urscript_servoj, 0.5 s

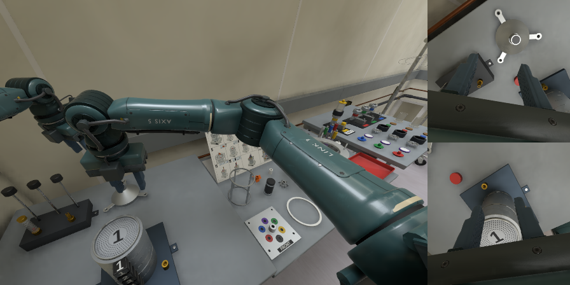R joints 94 1 -84 83 -93 97 91, 442 76 253, 10 -1 -100, -16 -99 0, 42. L joints 99 26 -98 49 -80 82 -13, 654 230 254, 16 -10 -98, -59 -81 -1, 55. Torso joints 485. Base. Camera 115 -29 571, 78 -28 -56, -34 -94 0
servoj([1.6411, 0.0154, -1.4580, 1.4409, -1.6154, 1.6914, 1.5860]) # right
rq_move(157) # right
servoj([1.7309, 0.4500, -1.7073, 0.8492, -1.3876, 1.4289, -0.2353]) # left
rq_move(127) # left
set_torso([0.485])
set_base([0.000, 0.000, 0.0000])

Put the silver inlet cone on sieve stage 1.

servoj([1.6410, 0.0145, -1.4588, 1.4393, -1.6158, 1.6916, 1.5850]) # right
servoj([1.7306, 0.4485, -1.7068, 0.8453, -1.3876, 1.4280, -0.2376]) # left
set_base([0.005, 0.003, -0.0141])
